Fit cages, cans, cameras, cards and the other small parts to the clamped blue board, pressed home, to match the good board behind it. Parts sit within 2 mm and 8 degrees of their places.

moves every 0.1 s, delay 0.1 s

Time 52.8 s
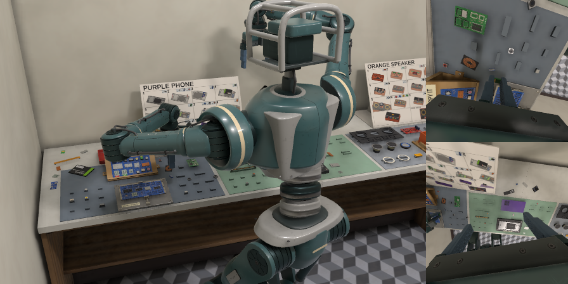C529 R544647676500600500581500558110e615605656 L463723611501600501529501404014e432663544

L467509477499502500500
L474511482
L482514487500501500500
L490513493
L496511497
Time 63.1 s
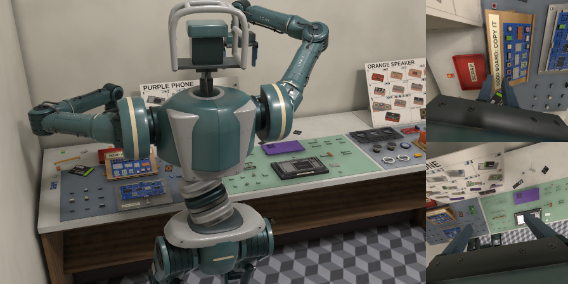C529 R527647669500600500596500527110e587605626 L412714637500600500500500400021e371657572

L494507535500487500500
L489508539500485500500
L480509539500483501500
L471509536501482501500
L463510529501482500500
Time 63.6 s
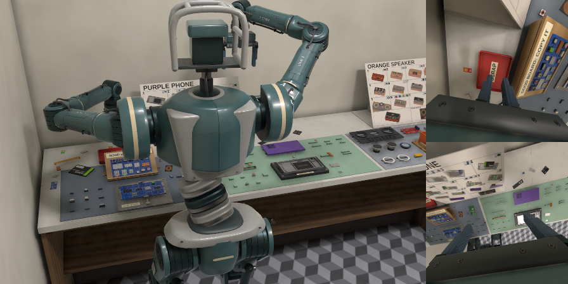C529 R527647669500600500596500527110e587605626 L406718656500600499527499404021e378659585

L457510520501482500500e506500509
L453511511500482501500
L453511504501482501500
L457513498501483500500
L462513495500485500500
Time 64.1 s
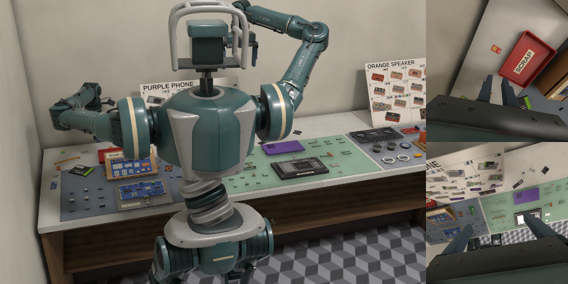C529 R527647669500600500596500527110e587605626 L383724663500600500557500418021e381661589

L471515495500488501500
L481515496500491501500
L490514497500494501500
L496510499500496500500
L499505500
